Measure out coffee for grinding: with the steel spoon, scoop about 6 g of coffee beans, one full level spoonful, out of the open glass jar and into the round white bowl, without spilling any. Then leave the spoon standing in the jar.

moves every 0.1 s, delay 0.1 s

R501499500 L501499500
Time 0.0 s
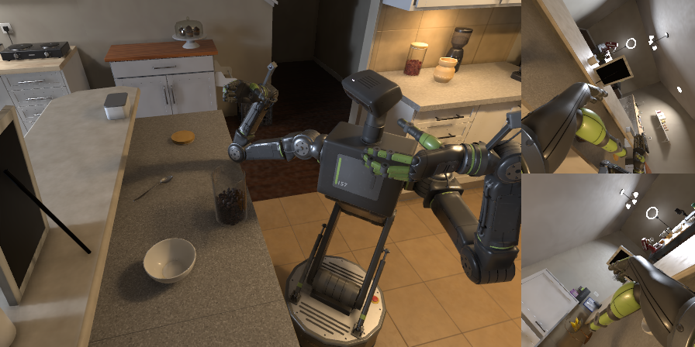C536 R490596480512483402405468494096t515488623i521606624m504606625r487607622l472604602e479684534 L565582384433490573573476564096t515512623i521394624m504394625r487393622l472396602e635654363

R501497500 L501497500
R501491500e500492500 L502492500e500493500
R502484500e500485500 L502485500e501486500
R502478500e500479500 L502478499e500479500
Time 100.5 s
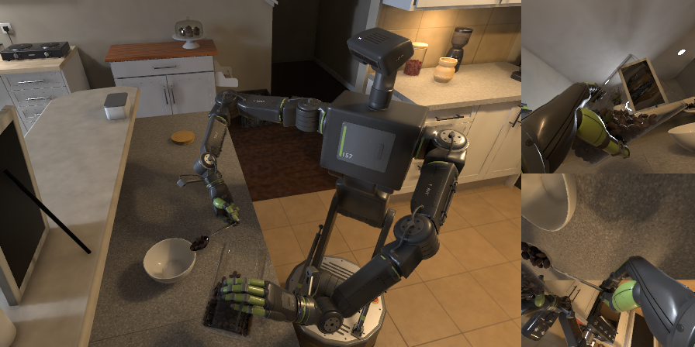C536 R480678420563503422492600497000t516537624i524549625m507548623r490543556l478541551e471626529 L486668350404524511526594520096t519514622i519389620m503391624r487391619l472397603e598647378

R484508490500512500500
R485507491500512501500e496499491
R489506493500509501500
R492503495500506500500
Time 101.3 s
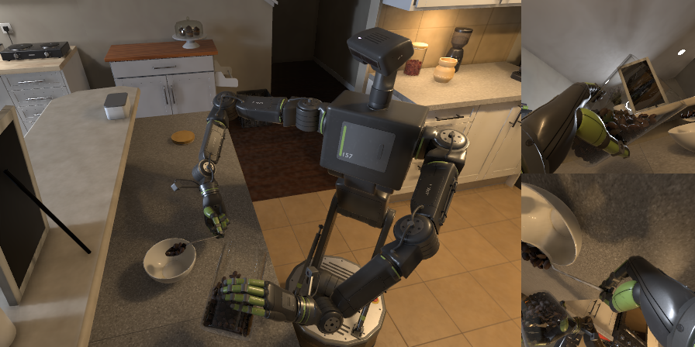C536 R469684414544503410492600500000t516537624i524549625m507548623r490543556l478541551e470627525 L486668350404524511526594520096t519514622i519389620m503391624r487391619l472397603e598647378

hold
hold
hold
hold
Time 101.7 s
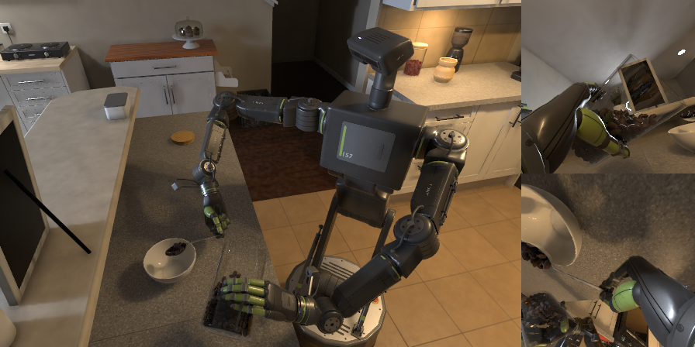C536 R469684414543504410491600500000t516537624i524549625m507548623r490543556l478541551e470627525 L486668350404524511526594520096t519514622i519389620m503391624r487391619l472397603e598647378

R502497500501500496500
R501496500502500492500
R501495501502500489500
R501494501503500487500
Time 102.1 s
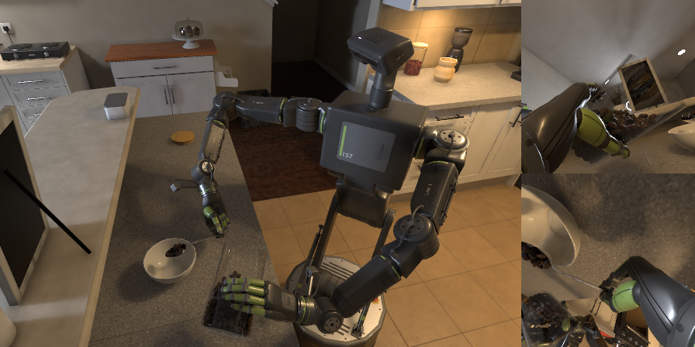C536 R469683414543503410497600501000t516537624i524549625m507548623r490543556l478541551e470627525 L486668350404524511526594520096t519514622i519389620m503391624r487391619l472397603e598647378

R500493501504500486500
R500491501503499486500
R499489500503499486500
R498487500503500486500
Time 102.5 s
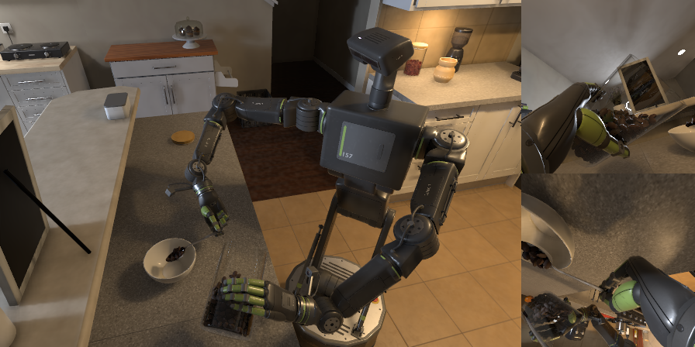C536 R468681414543498410518598506000t516537624i524549625m507548623r490543556l478541551e469627522 L486668350404524511526594520096t519514622i519389620m503391624r487391619l472397603e598647378

R497485499503500486500
R496485499503500486500
R496485499503500486500
R495484499504500486500
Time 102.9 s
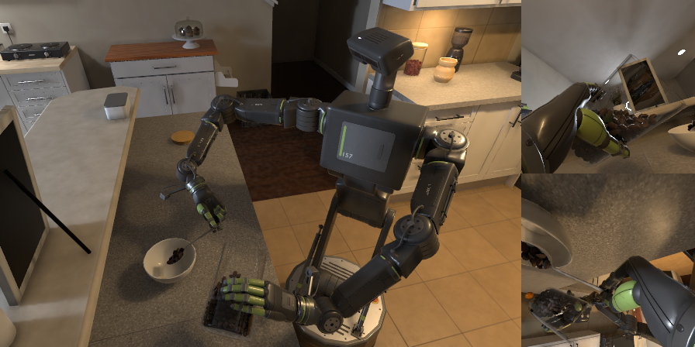C536 R466676413542493410538592511000t516537624i524549625m507548623r490543556l478541551e468627519 L486668350404524511526594520096t519514622i519389620m503391624r487391619l472397603e598647378

R494484499504500485500
R492483499503500484500
R492484498503500484500
R490484498504500484500e497499480
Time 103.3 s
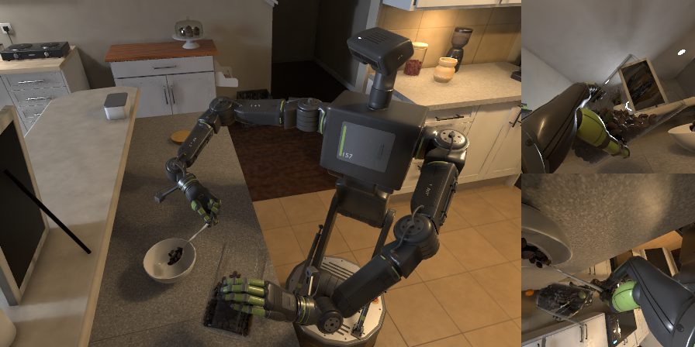C536 R462669413540488409558580515000t516537624i524549625m507548623r490543556l478541551e467628515 L486668350404524511526594520096t519514622i519389620m503391624r487391619l472397603e598647378

R490485497504500484500
R488484497504500483500
R487486497504500483500
R486487497504500483500
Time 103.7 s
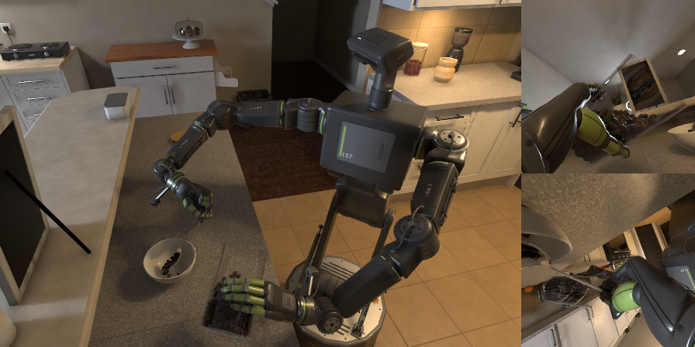C536 R457663411537484408576562520000t516537624i524549625m507548623r490543556l478541551e466628507 L486668350404524511526594520096t519514622i519389620m503391624r487391619l472397603e598647378

R488489497503500485500
R491491498503500487500
R494492499502500491500m498489493
R497494500501501494500
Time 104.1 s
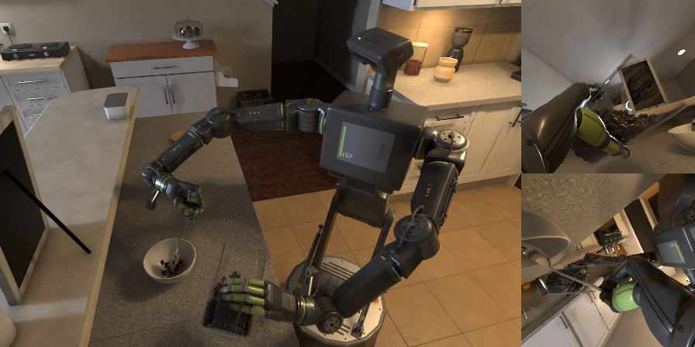C536 R450659410533481407588542523000t516537624i524548625m507548623r490543556l478541551e466631498 L486668350404524511526594520096t519514622i519389620m503391624r487391619l472397603e598647378

R500496500
Rm499487491
hold
R503498501500500500500
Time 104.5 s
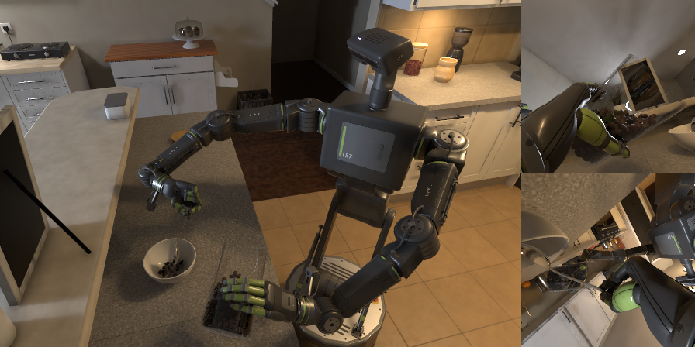C536 R449658409531481407590537522000t515537624i524548625m505548623r490543556l478541551e466632496 L486668350404524511526594520096t519514622i519389620m503391624r487391619l472397603e598647378

Rm499488492
hold
hold
R504497502499499503500
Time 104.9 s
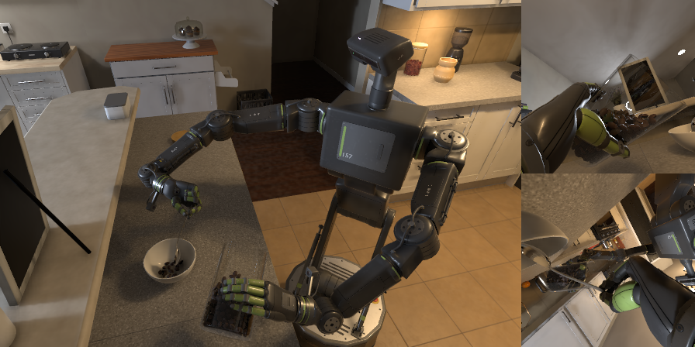C536 R449658409531481407590536522000t516537624i524548625m505548623r490543556l478541551e466632496 L486668350404524511526594520096t519514622i519389620m503391624r487391619l472397603e598647378

R506496503499498506500
R509495504498497510500
R512495505498497514500
R513494507497496517500
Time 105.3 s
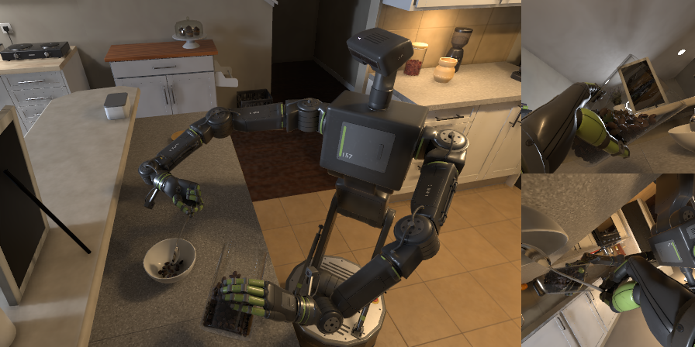C536 R451657410536482408585546525000t516537624i524548625m505548623r490543556l478541551e466630497 L486668350404524511526594520096t519514622i519389620m503391624r487391619l472397603e598647378

R514493507497495518500
R514493507497495518500
R514493507497495518500 L503496501500500500500
R518487507497493517500 L502496503502501500500
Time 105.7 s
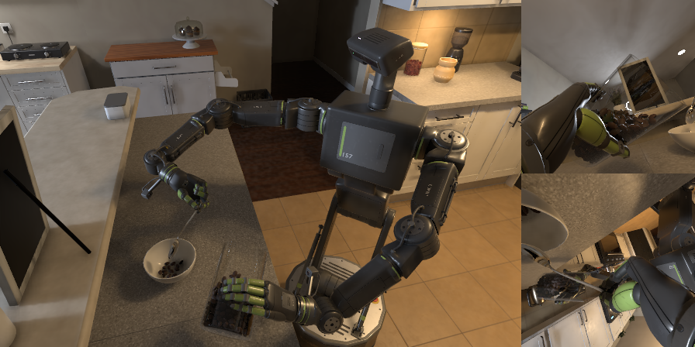C536 R456655413546489412569568527000t516537624i524548625m505548623r490543556l478541551e466625505 L486668350404524511526594520096t519514622i519389620m503391624r487391619l472397603e598647378

R524478507497491515500 L502494505505501500500
R529469508498488512500e502484507 L501493507509502499500
R533462509498486510500 L500491508511503499500
R536460508498485508500 L499490509512503499500
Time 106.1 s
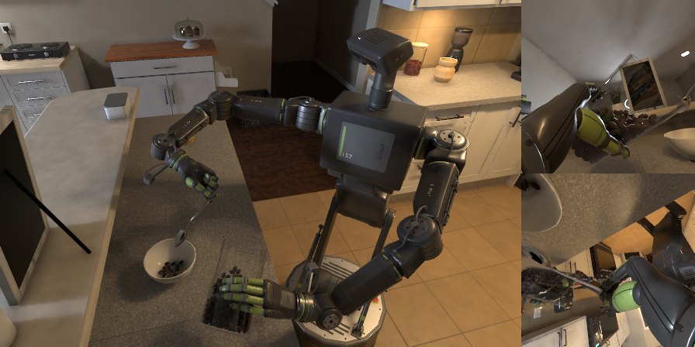C536 R467646416560497420549581533000t516537624i524548625m505548623r490543556l478541551e466620511 L486667352404524516528592528096t519514622i519389620m503391624r487391619l472397603e599646377

R538462508498484507500t504529486 L500491509512503499500
R540466509497484506500 L500492508511503499500
R542471509495485505500 L500493508510503499500
R544475509494485504500 L500493507508502499500
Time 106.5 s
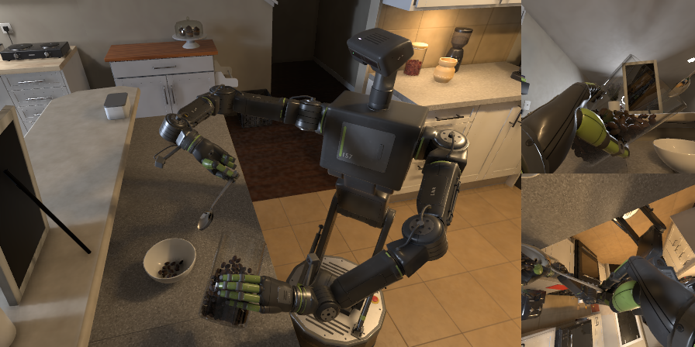C536 R483631420576501435532586539000t515537624i524548625m505548623r490543556l478541551e467615512 L485665355406523524532585542096t519514623i519389620m503391624r487391619l472397603e601644375

R546479510493485504500 L501494506507502499500
R540489503493487503500 L501494504506502500500t499446502l501502501
R531499494494489502500e499494485 L502494504504501500500
R516510483497493501500 L501496503502500500500
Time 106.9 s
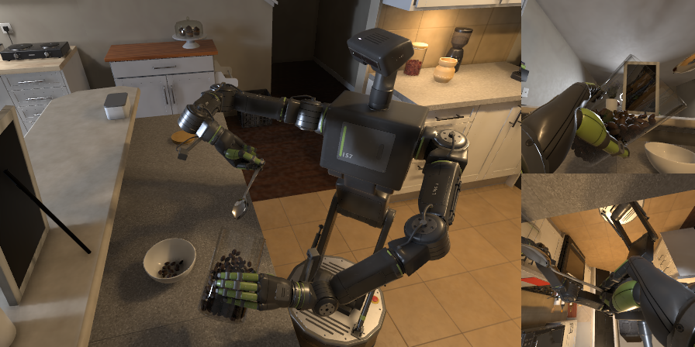C536 R501625422588500452520591536000t515537624i524548625m505548623r490543556l478541551e467613512 L484663358407521530534580550096t519514622i519389620m503391624r487391619l472397603e601643375

R502518476498497500500 L502497501501500500500
R493522473
R492522474
R494520477499501501500
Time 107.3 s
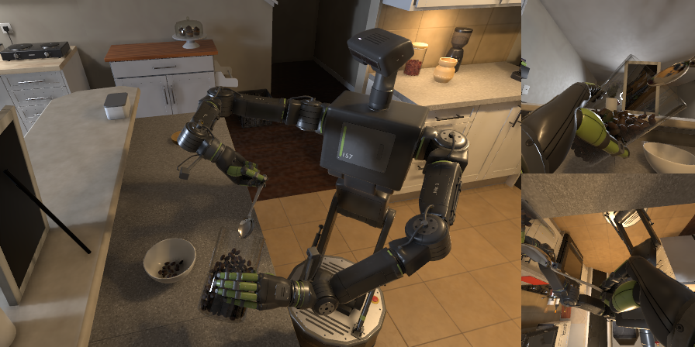C536 R501633412590499456518592534000t515537624i524548625m505548623r490543556l478541551e466612502 L484663358407521530535578552096t519514622i519389620m503391624r487391619l472397603e602643374

R494519478498501501500
R494519478498500501500
R494519478498500501500
R495519479e503506474 L502497501
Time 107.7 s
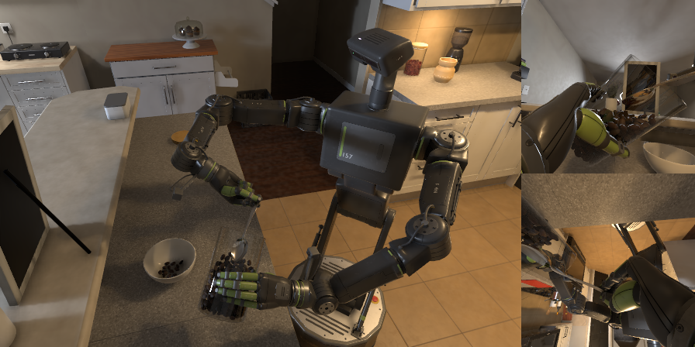C536 R497643401590499456517593532000t515537624i524548625m505548623r490543556l478541551e467616489 L484663358407521530534579551096t519514622i519389620m503391624r487391619l472397603e602643374

R495519479498501501500e504505475
R496516482
R497511488
R499505494t503529486i494483491m499489493
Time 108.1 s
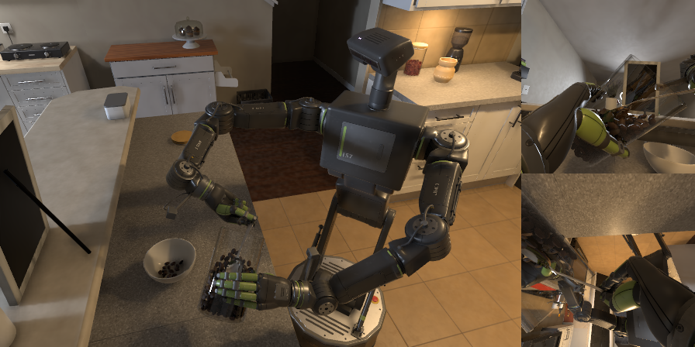C536 R494650393590498456517594530000t515537624i524548625m505548623r490543556l478541551e468618482 L484663358407521530535578552096t519514622i519389620m503391624r487391619l472397603e602643374

hold
hold
R502498501i495484492m498490494
hold
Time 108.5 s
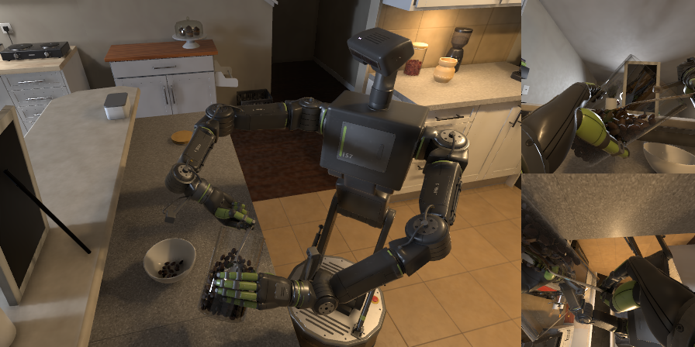C536 R494651392590499456517594530000t515537624i524548625m507549623r490543556l478541551e468618480 L484663358407521530534579551096t519514622i519389620m503391624r487391619l472397603e602643374

hold
R503498500
hold
hold
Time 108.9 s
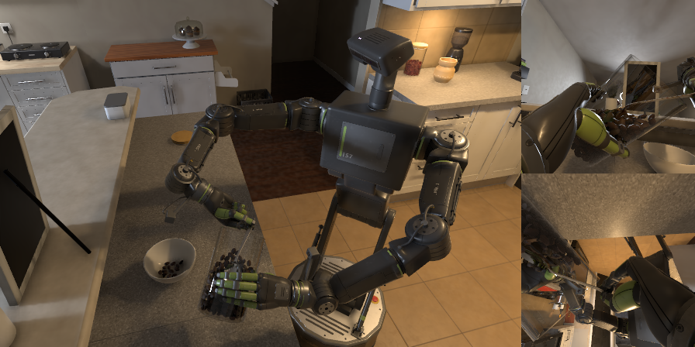C536 R494651392590499455517594530000t515538624i523549625m508549623r490543556l478541551e468618480 L484663358407521530534579551096t519514622i519389620m503391624r487391619l472397603e602643374

R502499501
hold
hold
hold
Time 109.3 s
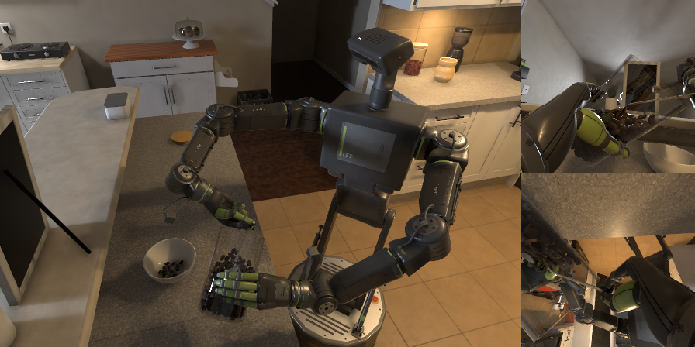C536 R494651392590499455517594530000t515538624i523549625m508549623r490543556l478541551e468618480 L484663358407521530534579551096t519514622i519389620m503391624r487391619l472397603e602643374

hold
hold
hold
hold
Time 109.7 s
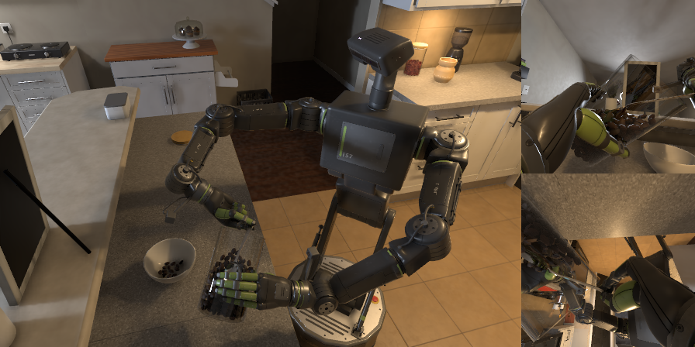C536 R494651392590499455517594530000t515538624i523549625m508549623r490543556l478541551e468618480 L484663358407521530534579551096t519514622i519389620m503391624r487391619l472397603e602643374

Ri496484493
hold
hold
hold
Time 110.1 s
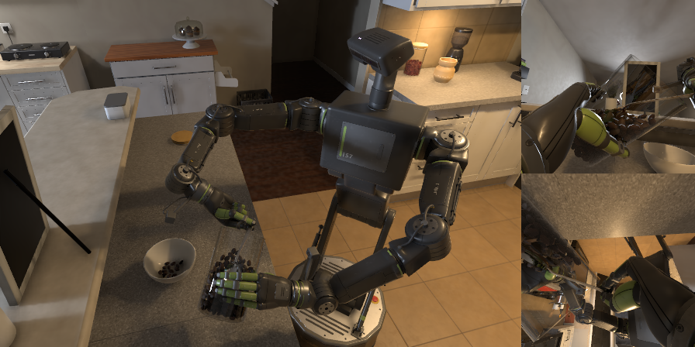C536 R494651392590499455517594530000t515537624i524548625m508549623r490543556l478541551e468618480 L484663358407521530534579551096t519514622i519389620m503391624r487391619l472397603e602643374

R502498501
hold
hold
hold
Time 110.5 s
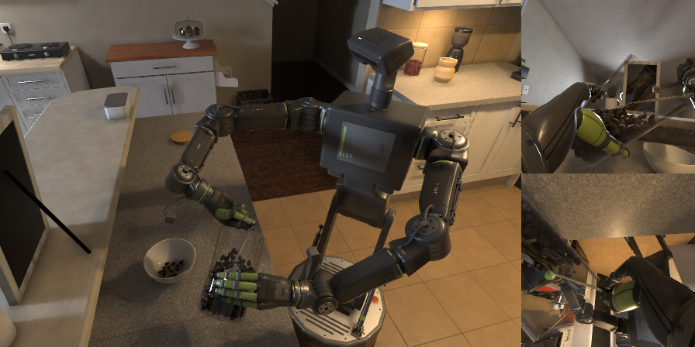C536 R494651392590499455517594531000t515537624i524548625m508549623r490543556l478541551e468618480 L484663358407521530534579551096t519514622i519389620m503391624r487391619l472397603e602643374

hold
hold
Rt505529486i495484492m497489493
hold
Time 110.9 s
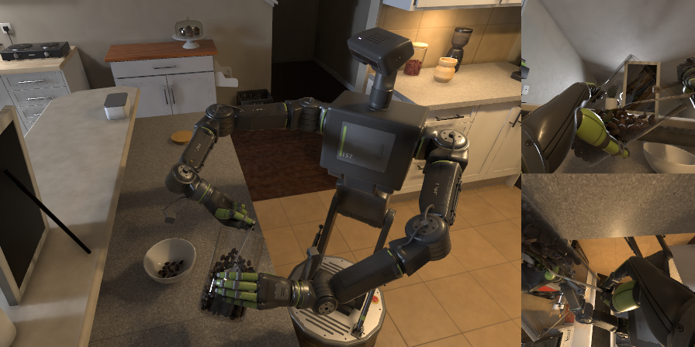C536 R494651392590499455517594530000t515537624i524548625m508549623r490543556l478541551e468618480 L484663358407521530534579551096t519514622i519389620m503391624r487391619l472397603e602643374

hold
Ri496484493m498488493
hold
hold
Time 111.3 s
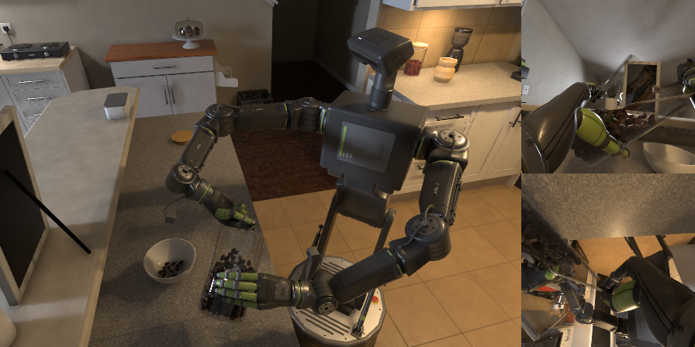C536 R494651392590499455517594530000t515538623i522549625m506549623r490543556l478541551e468618480 L484663358407521530534579551096t519514622i519389620m503391624r487391619l472397603e602643374

hold
hold
hold
hold
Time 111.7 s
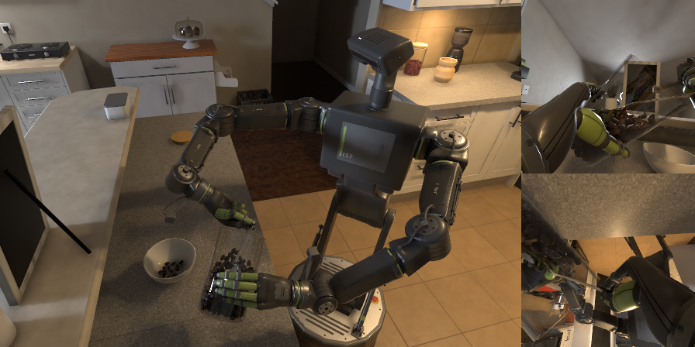C536 R494651392590499455517594530000t515538624i522549625m506549623r490543556l478541551e468618480 L484663358407521530534579551096t519514622i519389620m503391624r487391619l472397603e602643374

hold
hold
hold
hold
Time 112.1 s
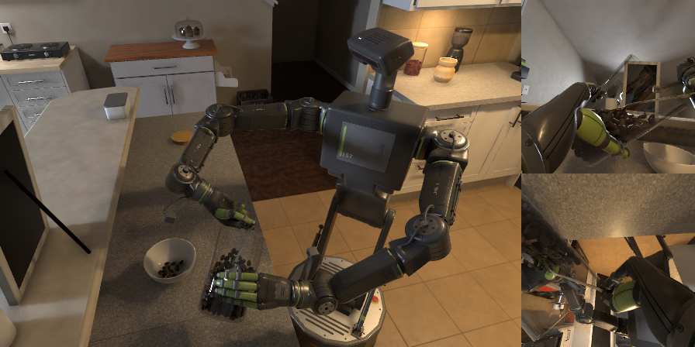C536 R494651392590499455517594530000t515538624i522549625m506549623r490543556l478541551e468618480 L484663358407521530534579551096t519514622i519389620m503391624r487391619l472397603e602643374

hold
hold
hold
hold
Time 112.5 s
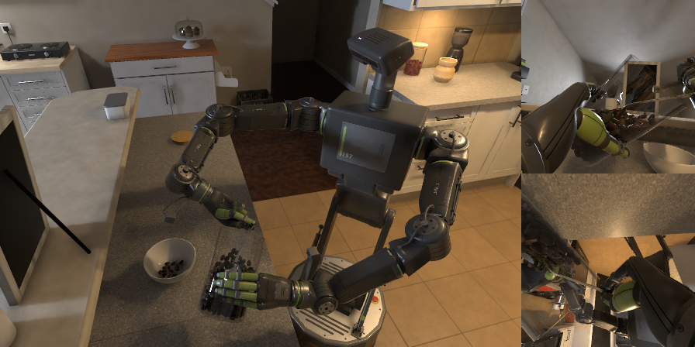C536 R494651392590499455517594530000t515538624i522549625m506549623r490543556l478541551e468618480 L484663358407521530534579551096t519514622i519389620m503391624r487391619l472397603e602643374

Ri497485493m498487492
hold
hold
hold
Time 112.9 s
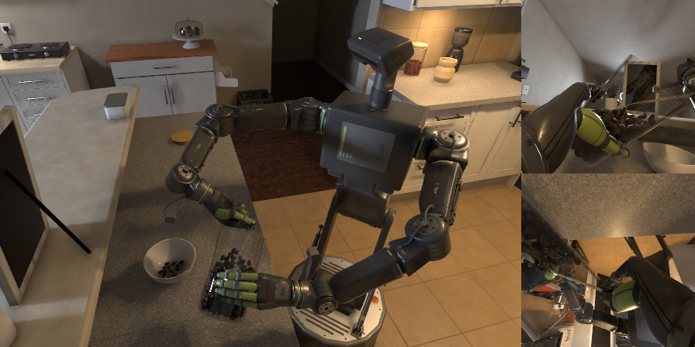C536 R494651392590499455517594530000t515538623i521549625m506549623r490543556l478541551e468618480 L484663358407521530534579551096t519514622i519389620m503391624r487391619l472397603e602643374

Rt505528487i499486494
hold
hold
hold
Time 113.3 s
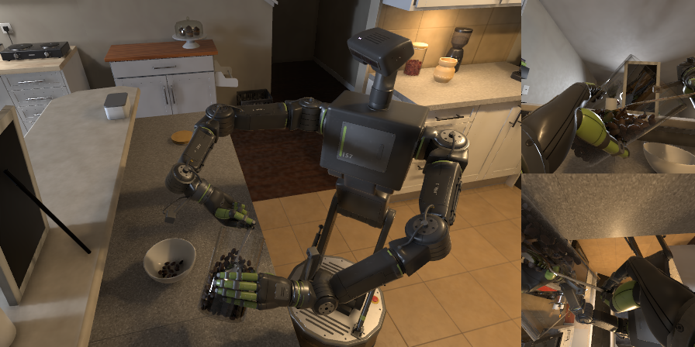C536 R494651392590499455516594530000t515538623i520549625m506549623r490543556l478541551e468618480 L484663358407521530534579551096t519514622i519389620m503391624r487391619l472397603e602643374

hold
hold
hold
hold
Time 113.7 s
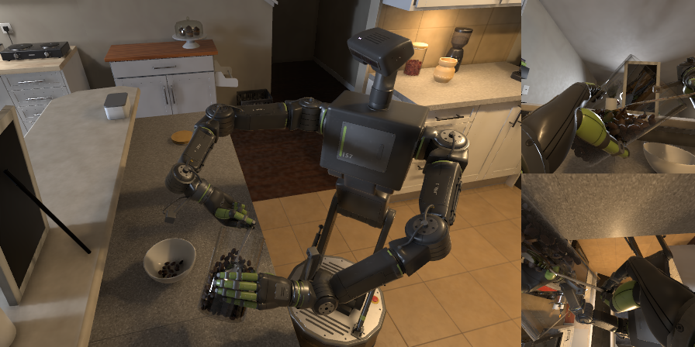C536 R494651392590499455516594530000t515538623i520549625m506549623r490543556l478541551e468618480 L484663358407521530534579551096t519514622i519389620m503391624r487391619l472397603e602643374

Rt504528487
hold
hold
hold
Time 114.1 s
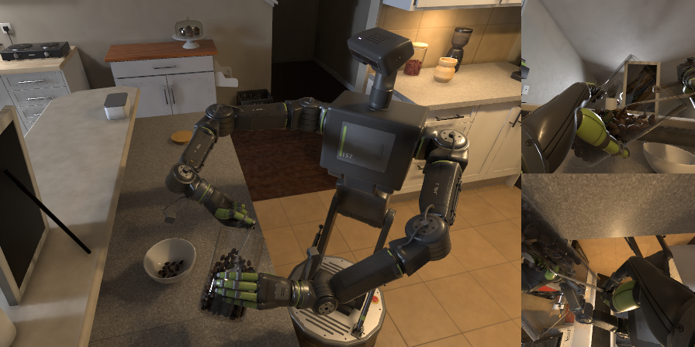C536 R494651392590499455516594530000t515538623i520549625m506549623r490543556l478541551e468618480 L484663358407521530534579551096t519514622i519389620m503391624r487391619l472397603e602643374

hold
hold
hold
hold
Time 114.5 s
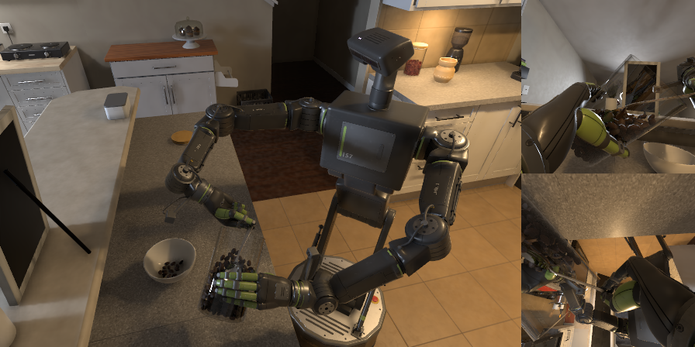C536 R494651392590499455516594530000t515538623i520549625m506549623r490543556l478541551e468618480 L484663358407521530534579551096t519514622i519389620m503391624r487391619l472397603e602643374

hold
Rt503528487m498486491
hold
hold
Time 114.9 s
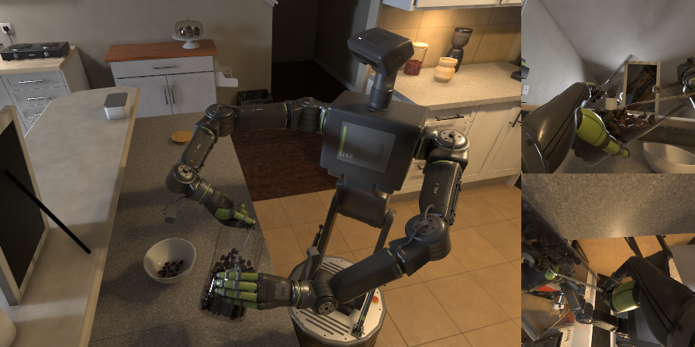C536 R494651392590499455516594530000t514538623i520549625m506549623r490543556l478541551e468618480 L484663358407521530534579551096t519514622i519389620m503391624r487391619l472397603e602643374

hold
hold
hold
hold
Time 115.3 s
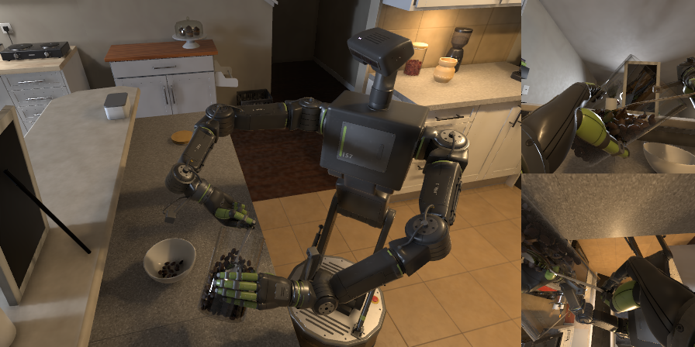C536 R494651392590499455516594530000t514538623i520549625m506549623r490543556l478541551e468618480 L484663358407521530534579551096t519514622i519389620m503391624r487391619l472397603e602643374

hold
hold
hold
hold
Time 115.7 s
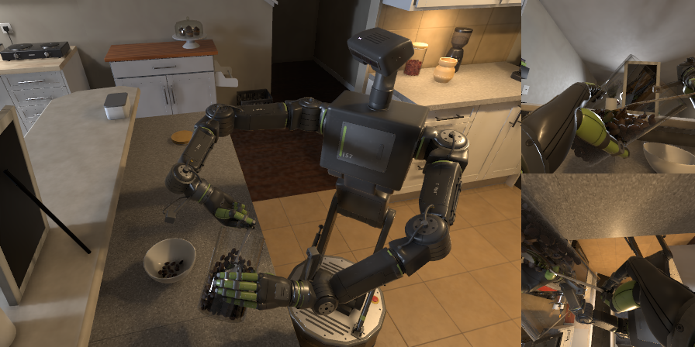C536 R494651392590499455516594530000t514538623i520549625m506549623r490543556l478541551e468618480 L484663358407521530534579551096t519514622i519389620m503391624r487391619l472397603e602643374

hold
hold
Rt502528487
hold
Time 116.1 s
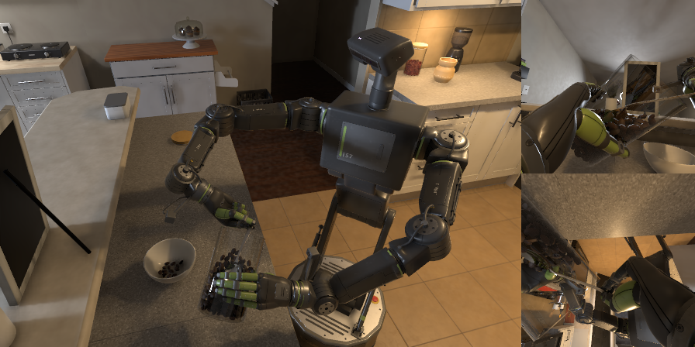C536 R494651392590499455516594530000t514538623i520549625m506549623r490543556l478541551e468618480 L484663358407521530534579551096t519514622i519389620m503391624r487391619l472397603e602643374

hold
hold
hold
hold
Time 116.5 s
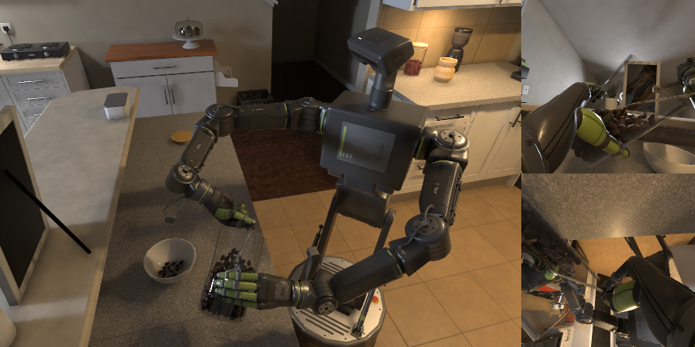C536 R494651392590499455517594530000t514538623i520549625m506549623r490543556l478541551e468618480 L484663358407521530534579551096t519514622i519389620m503391624r487391619l472397603e602643374

hold
hold
hold
hold
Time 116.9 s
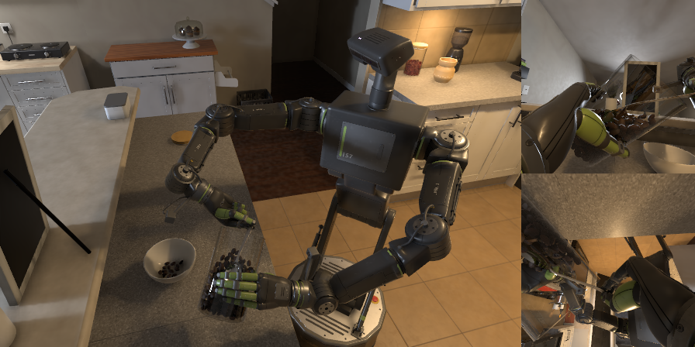C536 R494651392590499455517594530000t514538623i520549625m506549623r490543556l478541551e468618480 L484663358407521530534579551096t519514622i519389620m503391624r487391619l472397603e602643374

hold
hold
hold
hold
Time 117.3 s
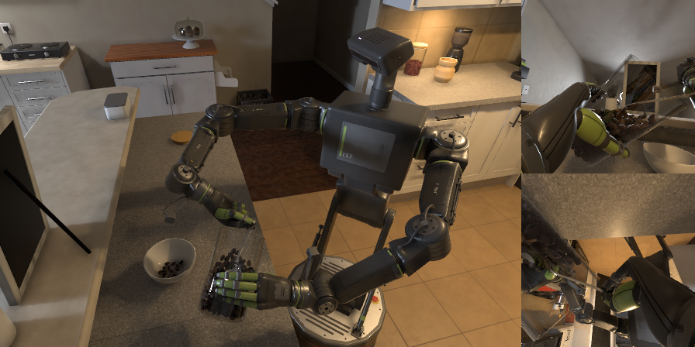C536 R494651392590499455517594530000t514538623i520549625m506549623r490543556l478541551e468618480 L484663358407521530534579551096t519514622i519389620m503391624r487391619l472397603e602643374

hold
hold
hold
hold
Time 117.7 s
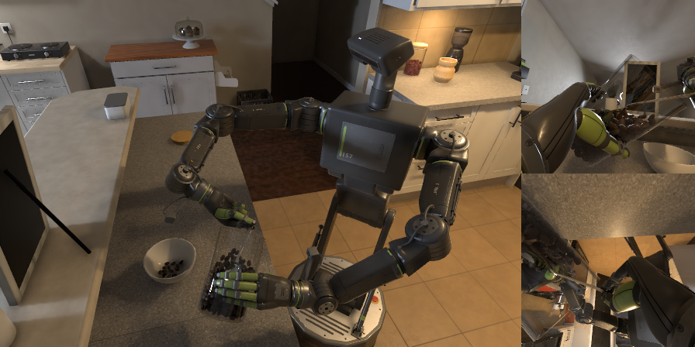C536 R494651392590499455517594530000t514538623i520549625m506549623r490543556l478541551e468618480 L484663358407521530534579551096t519514622i519389620m503391624r487391619l472397603e602643374

hold
Rt501527487i500487494m498485490
hold
Ri498490496
